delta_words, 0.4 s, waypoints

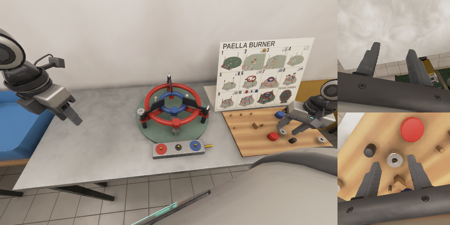R 480 444 268, 0 100 -1, -88 0 47, 44. L -297 309 223, 0 100 1, 94 0 -33, 45. Base. Head -22 52. Camera 1340, 0 78 62, 100 0 0

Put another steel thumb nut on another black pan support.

R left 3 down 21 tipaway 0 L right 0 B500500500
